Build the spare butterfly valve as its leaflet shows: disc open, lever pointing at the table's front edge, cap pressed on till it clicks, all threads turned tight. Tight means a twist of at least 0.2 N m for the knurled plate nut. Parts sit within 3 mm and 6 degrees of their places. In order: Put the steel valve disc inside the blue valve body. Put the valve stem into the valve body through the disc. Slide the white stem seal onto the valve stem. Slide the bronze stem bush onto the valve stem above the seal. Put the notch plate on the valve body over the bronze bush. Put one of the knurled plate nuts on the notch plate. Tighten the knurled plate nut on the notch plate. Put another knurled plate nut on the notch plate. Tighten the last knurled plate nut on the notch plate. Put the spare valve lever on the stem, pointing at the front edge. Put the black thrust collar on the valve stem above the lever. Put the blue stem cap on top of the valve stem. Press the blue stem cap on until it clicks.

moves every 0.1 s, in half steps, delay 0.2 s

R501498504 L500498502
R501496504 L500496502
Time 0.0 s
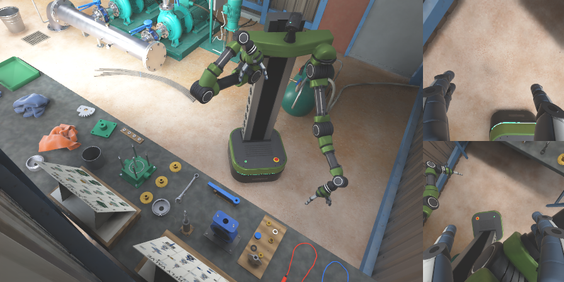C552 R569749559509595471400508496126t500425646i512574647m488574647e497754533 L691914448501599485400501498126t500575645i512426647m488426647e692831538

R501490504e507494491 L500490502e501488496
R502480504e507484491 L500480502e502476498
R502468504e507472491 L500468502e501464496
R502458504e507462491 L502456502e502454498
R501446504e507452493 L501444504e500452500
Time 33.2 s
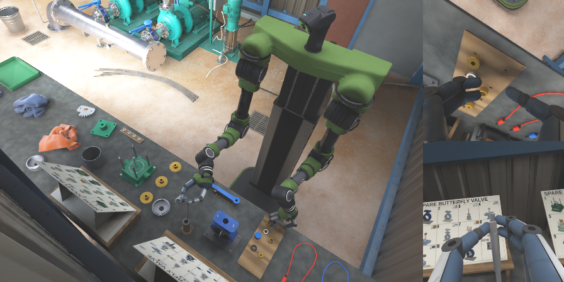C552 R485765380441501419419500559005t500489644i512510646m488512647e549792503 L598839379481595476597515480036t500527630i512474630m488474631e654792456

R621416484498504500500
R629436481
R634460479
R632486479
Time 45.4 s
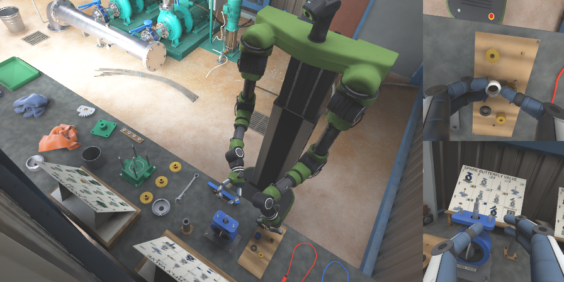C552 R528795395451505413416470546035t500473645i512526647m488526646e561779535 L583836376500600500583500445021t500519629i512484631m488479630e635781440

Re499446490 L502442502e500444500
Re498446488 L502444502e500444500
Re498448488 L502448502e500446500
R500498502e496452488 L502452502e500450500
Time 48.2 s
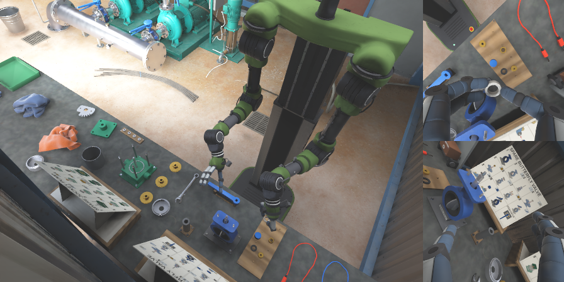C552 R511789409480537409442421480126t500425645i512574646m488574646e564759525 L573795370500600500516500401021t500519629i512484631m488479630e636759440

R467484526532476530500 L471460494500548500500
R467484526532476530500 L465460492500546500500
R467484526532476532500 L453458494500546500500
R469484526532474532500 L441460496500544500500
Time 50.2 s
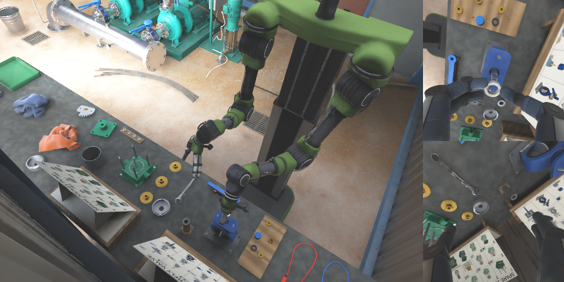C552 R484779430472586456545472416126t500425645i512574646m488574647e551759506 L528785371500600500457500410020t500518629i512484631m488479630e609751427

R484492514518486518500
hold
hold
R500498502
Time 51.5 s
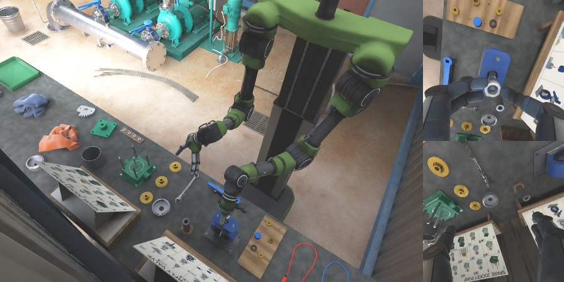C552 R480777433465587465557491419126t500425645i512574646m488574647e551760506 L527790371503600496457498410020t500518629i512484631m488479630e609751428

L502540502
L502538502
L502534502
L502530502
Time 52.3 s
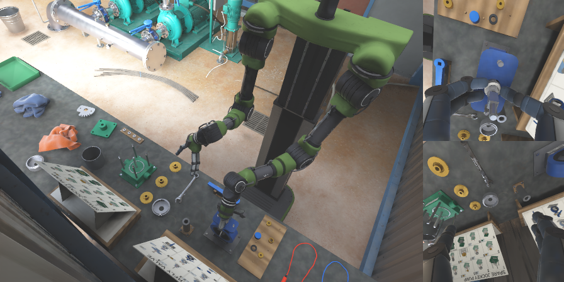C552 R480777433465587465557491419126t500425645i512574646m488574647e551760506 L528802371503600496457498410020t500518629i512484631m488479630e610752429

hold
L502498500t500499500
L502496500i500501500
Lt500501500i500499500m500499500
L502494500t500502500i500498500m500497500
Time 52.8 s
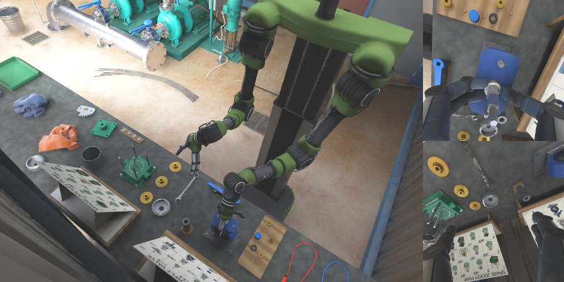C552 R480777433465587465557491419126t500425645i512574646m488574647e551760506 L528802371503600496457497410020t500518629i512484631m488479630e610752429

L502478502t500504500i500496500m500496500
L502456502t500505500i500495500m500495500
L502430502t500506500i500492500m500496500
L502414502i500494499m500499500
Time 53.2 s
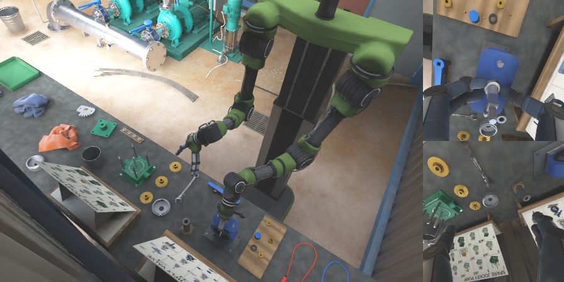C552 R480777433465587465557491419126t500425645i512574646m488574647e551760506 L528802370503600496457498410025t500520629i512482631m488476630e610752429

L502416502t500503500
L502430502500500498500
L502454502
hold
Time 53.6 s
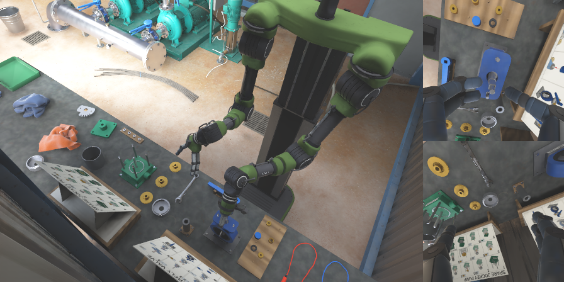C552 R480777433465587465557491419126t500425645i512574646m488574647e551760506 L527790371502600496457497410035t500526629i512475631m488474630e609752428

hold
hold
hold
hold
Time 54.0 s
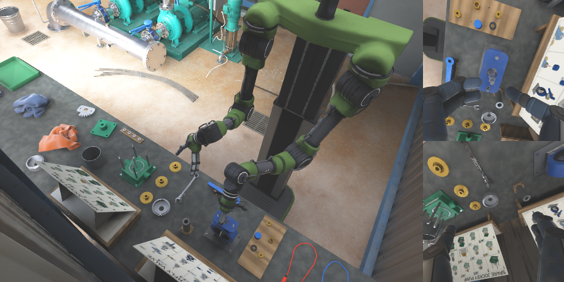C552 R480777433465587465557491419126t500425645i512574646m488574647e551760506 L527784371503600496457498410036t500527629i512474630m488474630e608751428

Lt500506506i500494506m500495506
Lt500521515i500480515m500480515
Lt500537516i500463516m500463516
Lt500537510i500461509m500460509
hold
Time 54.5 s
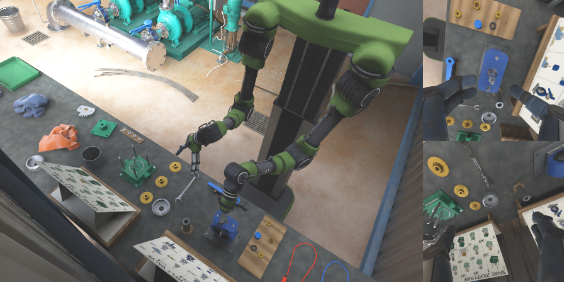C552 R480777433465587465557491419126t500425645i512574646m488574647e551760506 L528784371503600496457498410051t500535637i512466638m488466638e608751428

Lt500514499i500487499m500488499
Li500496499
Lt500503499
L506498499t500496500i500504500m500504500
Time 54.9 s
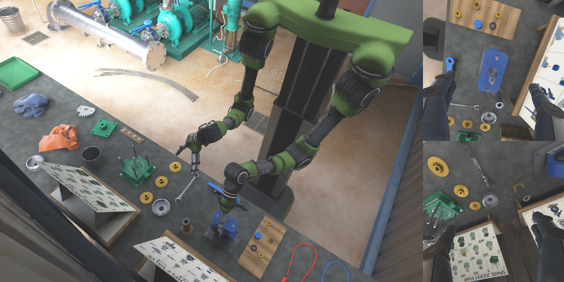C552 R480777433465587465557491419126t500425645i512574646m488574647e551760506 L527784371503600496457498410126t500574646i512426647m488426647e608751428

L522498497500492502500t500488500i500512500m500512500
L543498492500482502500i500512500
L571496489500468502500t500490499i500511499m500510499
L595496484500458502500t500490499i500511499m500510499
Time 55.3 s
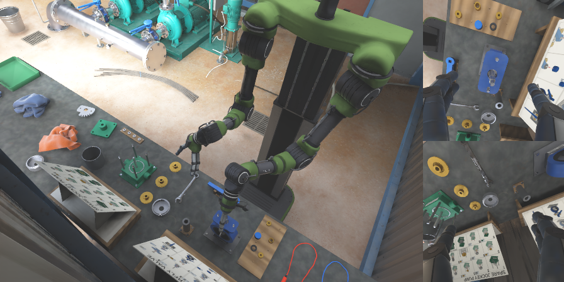C552 R480777433465587465557491419126t500425645i512574646m488574647e551760506 L529784370503600496459498409116t500567646i512435647m488435647e608751428

L609496482502452502500t500489500i500512500m500511500
L615496481502450504500t500488500i500513500m500512500
L615498481502448502500t500488500i500513500m500512500
L617500481502448502500t500489500i500512500m500512500
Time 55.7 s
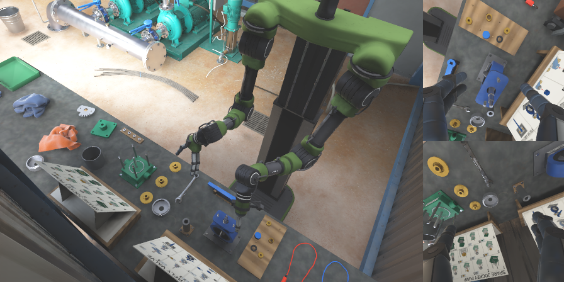C552 R480777433465587465557491419126t500425645i512574646m488574647e551760506 L541784368502600497477498403093t500556646i512447646m488446646e615754429

L617510481502448502500t500488500i500512500m500512500
L619524483502450502500t500488500i500512500m500512500
L617550487500454502500t500488500i500511500m500512500
L610574490500460502500t500495500i500505500m500505500
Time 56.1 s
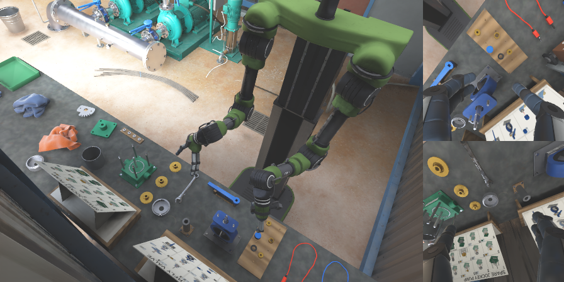C552 R480777433465587465557491419126t500425645i512574646m488574647e551760506 L562784364501600499510499400060t500540646i512464646m488462647e624757432

L594602496500470500500t500495500i500504500m500505500
L577620502500480500500i500501500m500502500
L559634506t500494498i500504499m500504499
L548638510t500498500i500501500m500501500
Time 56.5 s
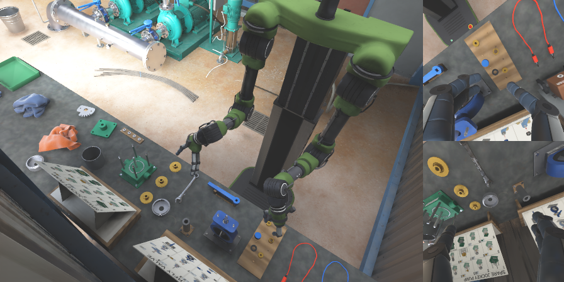C552 R480777433465587465557491419126t500425645i512574646m488574647e551760506 L579797363500600500531500405043t500531646i512471646m488470647e634759437

L538638511t500496499i500503499m500503499
L532632512t500500501i500500501m500501500
L521610509
L513582506
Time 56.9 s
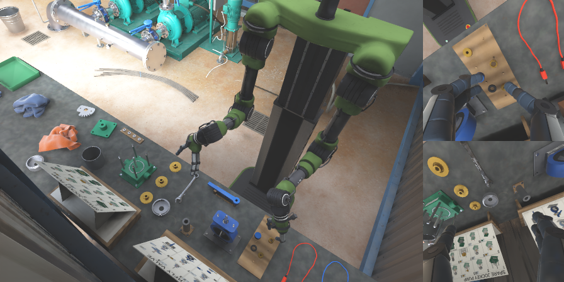C552 R480777433465587465557491419126t500425645i512574646m488574647e551760506 L586819364500600500534500406037t500527645i512474646m488473646e640760442

L506550503t500501500
hold
hold
hold
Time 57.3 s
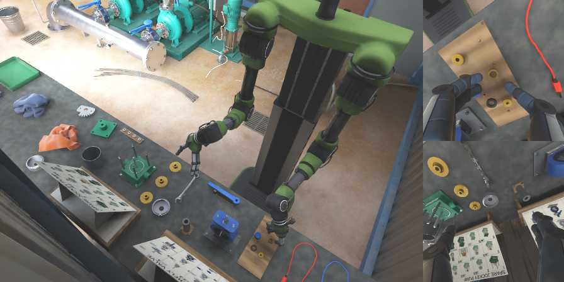C552 R480777433465587465557491419126t500425645i512574646m488574647e551760506 L588832364500600500533500406038t500528646i512473647m488473646e641760443

hold
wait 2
L502512502
L500528500
L500544500
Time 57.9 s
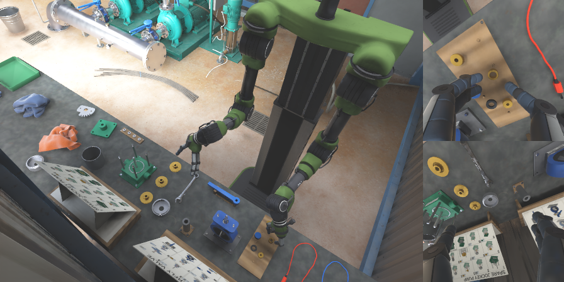C552 R480777433465587465557491419126t500425645i512574646m488574647e551760506 L589833364500600500533500406038t500528646i512473647m488473646e641760443

L500552500
L500550500
L500540502
L502524502
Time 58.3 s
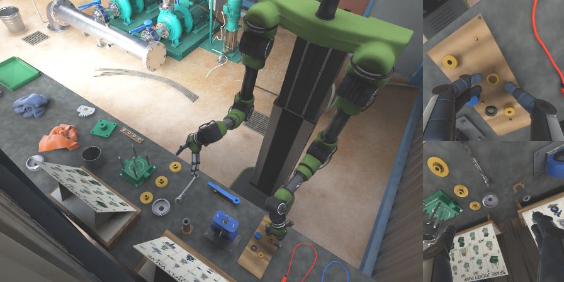C552 R480777433465587465557491419126t500425645i512574646m488574647e551760506 L588840364500600500533500406038t500528646i512473647m488473646e639760442

hold
hold
hold
L500500502t500496500i500505500m500503501
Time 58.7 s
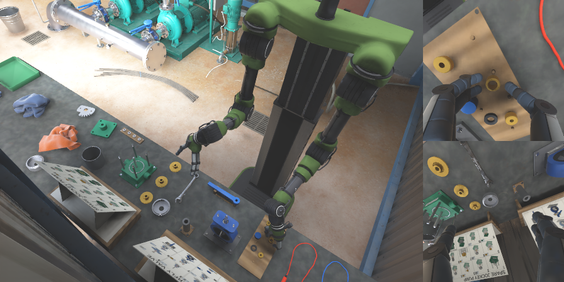C552 R480777433465587465557491419126t500425645i512574646m488574647e551760506 L588844364500600500533500406038t500528646i512473647m488473646e638760441

L500502502t500495500i500506500m500504501
Lt500495500i500506500m500505500
Lt500495500i500506500m500506500
Lt500495500i500506500m500506500
Lt500495500i500506500m500505500
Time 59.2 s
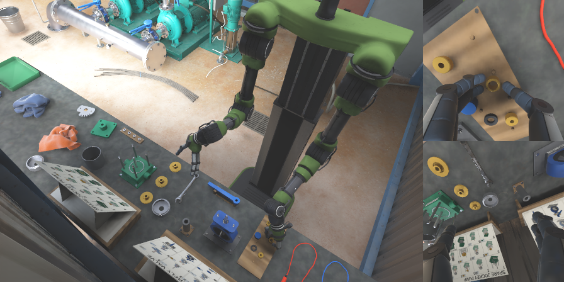C552 R480777433465587465557491419126t500425645i512574646m488574647e551760506 L588845364500600500533500406028t500523646i512479647m488477647e638760441

Lt500495500i500506500m500506500
Lt500500499i500501500m500506500
Lt500498499i500503499m500501499
Lt500493498i500506498m500504498
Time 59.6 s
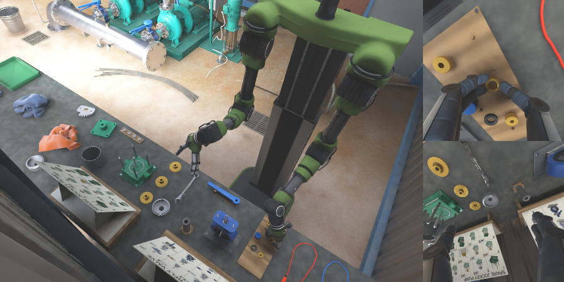C552 R480777433465587465557491419126t500425645i512574646m488574647e551760506 L588845364500600500533500406019t500519646i512484647m488482647e638760441

Lt500488496i500508497m500506497
hold
Lt500491497i500508497
L502496502i500509497m500507498
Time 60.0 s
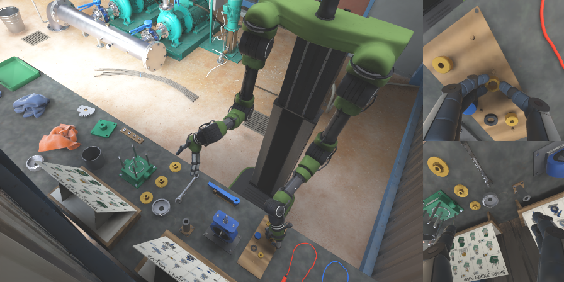C552 R480777433465587465557491419126t500425645i512574646m488574647e551760506 L588845364500600500533500406017t500518645i512484647m488483647e638760441

L502488502
L500476502
L496460501500506500500
L490442499500512500500
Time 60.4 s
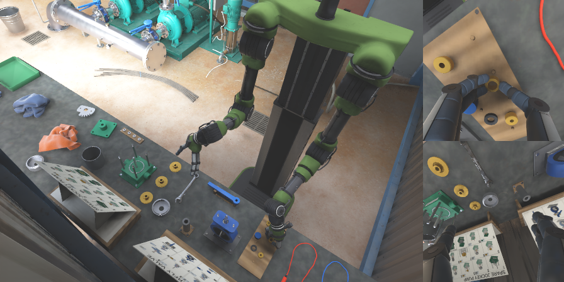C552 R480777433465587465557491419126t500425645i512574646m488574647e551760506 L588844364500600500533500406017t500518645i512484647m488483647e638760441

L481418496500524500500
L473396493500534500500
L467380492500540500500
L465370492500544500500
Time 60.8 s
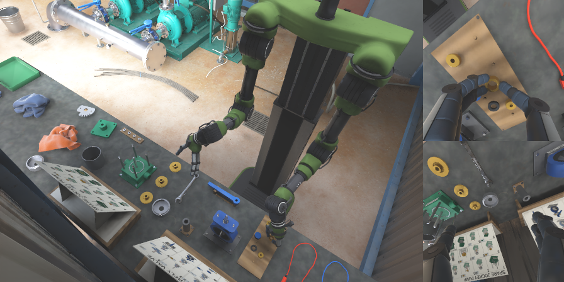C552 R480777433465587465557491419126t500425645i512574646m488574647e551760506 L587836364500600500528500404017t500518645i512484647m488483647e640760442

L463368493500546500500t500490497i500510496m500508497
L463366493500546500500t500489496i500511496m500509497
L463366491500546500500t500488495m500510496
L461366491500546500500
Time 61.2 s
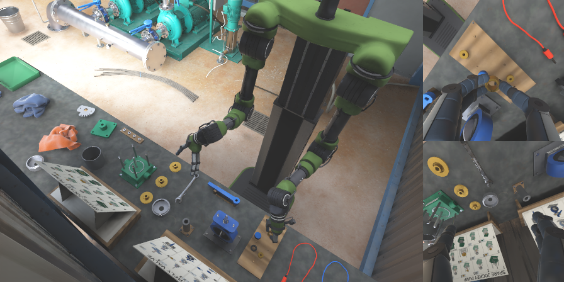C552 R480777433465587465557491419126t500425645i512574646m488574647e551760506 L581814362500600500502500400017t500518645i512485647m488484647e640760443

L453370494500546500500t500488496i500511496
L443378499500544500500
L424392508502538500500
L407408514502532500500
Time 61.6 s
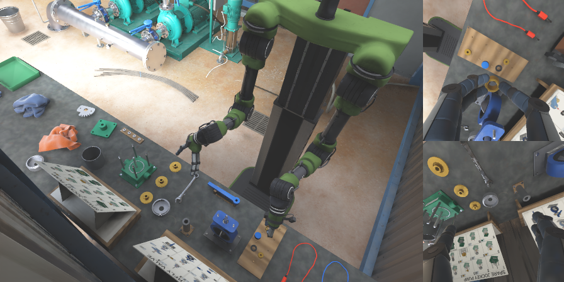C552 R480777433465587465557491419126t500425645i512574646m488574647e551760506 L575795361500600499479499402016t500517645i512485647m488484646e637759439

L390432522500524500500
L379454530500516500500t500490496i500510496m500508497
L371474535t500492498i500509497m500506498
L370486537
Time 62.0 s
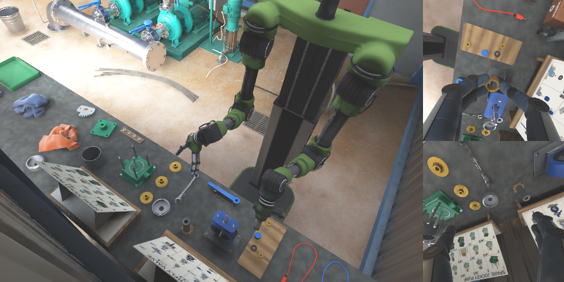C552 R480777433465587465557491419126t500425645i512574646m488574647e551760506 L558778363501600500460500409016t500517645i512485647m488484646e627757432

L374496538
L386502535t500490497m500507498
L415514527t500490496
L448524517t500489495i500510496m500508497
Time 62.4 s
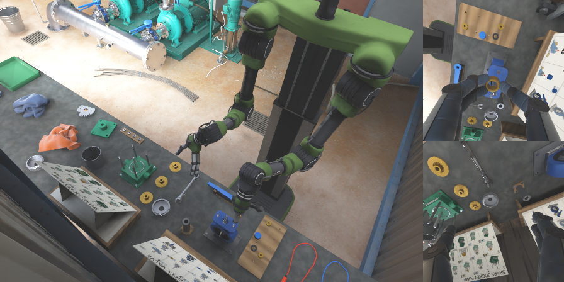C552 R480777433465587465557491419126t500425645i512574646m488574647e551760506 L537776368501600500457500410017t500518646i512485647m488484646e614753427

L477522509t500488495i500511496m500509497
R504498501
Lt500489496
hold
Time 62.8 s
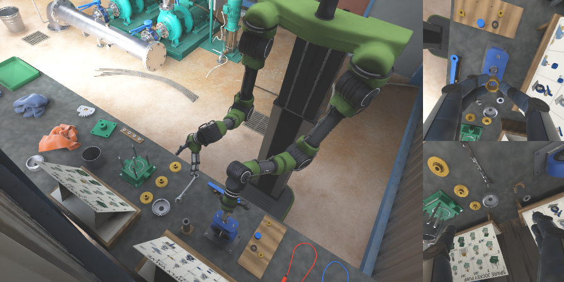C552 R480777433465587465557491419126t500425645i512574646m488574647e551760506 L528780371501600500458500409016t500517645i512485647m488484646e607751426

hold
L502500500
hold
hold
L502498502
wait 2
L502508500500500498500
L502520500499500496500
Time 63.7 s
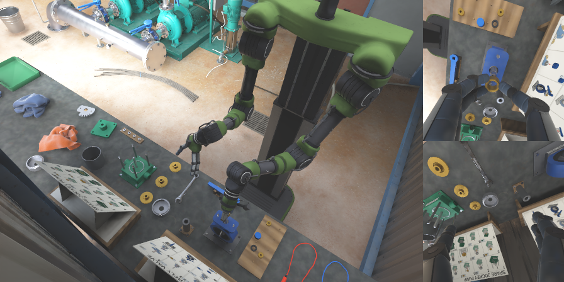C552 R480777433465587465557491419126t500425645i512574646m488574647e551760506 L528780371500600500457500410016t500517645i512485647m488484646e608751427

L502532498499500494500
L500536500
L502538500
L502540502
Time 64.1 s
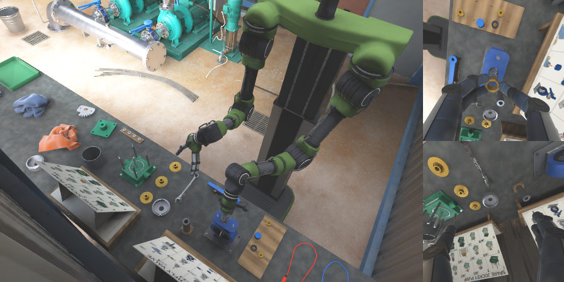C552 R480777433465587465557491419126t500425645i512574646m488574647e551760506 L528783371502600500457501410016t500517645i512485647m488484646e607751427

L502540502
L502540502
L502538502
L502538502
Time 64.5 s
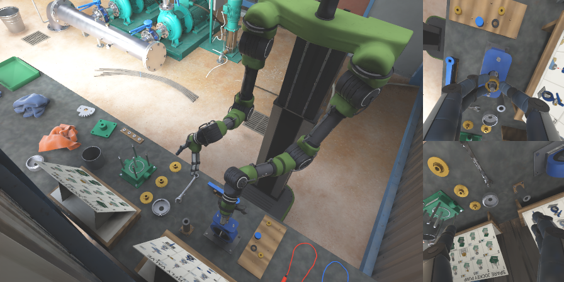C552 R480777433465587465557491419126t500425645i512574646m488574647e551760506 L528790371503600500457501409016t500517645i512485647m488484646e608751427

L502534502
L502528500
L502518502
hold
